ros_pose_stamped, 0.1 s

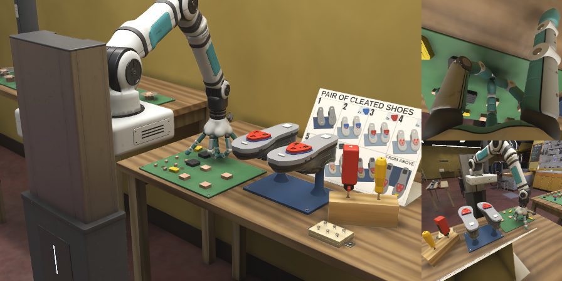R 617 175 14, 0 0 -100, -61 -79 0, 12, tips 0 -14 132, 105 -34 136, 8 11 132, -8 11 132, -107 -35 134. Base. Camera -801 -1197 809, 66 66 -35, 70 -71 -2
pose: {position: {x: 0.6174, y: 0.1753, z: 0.0144}, orientation: {x: -0.947, y: 0.322, z: 0.000, w: 0.001}}
gripper: {position: 0.0115}
thumb: {thumb_x: 0.0000, thumb_y: -0.0138, thumb_z: 0.1324}
index: {index_x: 0.1052, index_y: -0.0338, index_z: 0.1360}
middle: {middle_x: 0.0079, middle_y: 0.0113, middle_z: 0.1320}
ring: {ring_x: -0.0080, ring_y: 0.0111, ring_z: 0.1322}
little: {little_x: -0.1069, little_y: -0.0354, little_z: 0.1344}
base: {forward: 0.0000, left: 0.0000, turn_left: 0.000}

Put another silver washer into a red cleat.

pose: {position: {x: 0.6172, y: 0.1752, z: 0.0593}, orientation: {x: -0.959, y: 0.285, z: 0.000, w: 0.000}}
gripper: {position: 0.0080}
thumb: {thumb_x: 0.0000, thumb_y: -0.0119, thumb_z: 0.1312}
index: {index_x: 0.1081, index_y: -0.0346, index_z: 0.1335}
middle: {middle_x: 0.0069, middle_y: 0.0102, middle_z: 0.1311}
ring: {ring_x: -0.0070, ring_y: 0.0092, ring_z: 0.1310}
little: {little_x: -0.1075, little_y: -0.0357, little_z: 0.1340}
